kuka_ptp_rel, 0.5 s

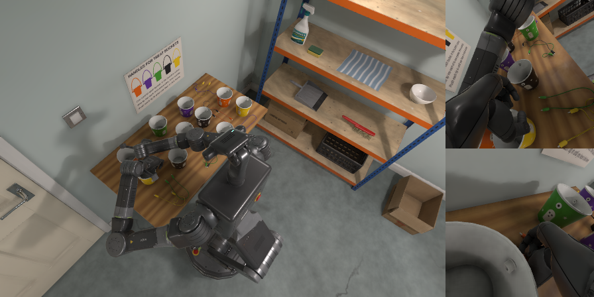R joints 71 -11 -88 34 35 -81 117, 627 -4 799, 15 9 -99, 51 -86 0, 0, tips 18 36 106, 19 54 108, 6 43 67, -10 40 59, -21 40 54. L joints 57 41 -49 114 86 -80 -18, 392 88 965, -5 -1 -100, -17 98 0, 11, tips 17 -28 107, 17 -66 108, 6 -43 74, -10 -40 66, -21 -39 60. Torso joints 301. Base. Camera -151 387 2143, 27 -45 -85, -80 -60 7

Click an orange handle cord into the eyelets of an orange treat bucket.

R: PTP_REL {A1 2.95, A2 3.01, A3 2.02, A4 7.44, A5 0.67, A6 -5.66, A7 -0.09}
R: GRIP(0.2)
R: SET_index({index_x 0.4, index_y -1.1, index_z -0.1})
R: SET_middle({middle_x 0.1, middle_y 1.1, middle_z -2.3})
R: SET_ring({ring_x 0.1, ring_y 0.9, ring_z -1.5})
R: SET_little({little_x -0.3, little_y 1.4, little_z -2.4})
L: GRIP(11.3)
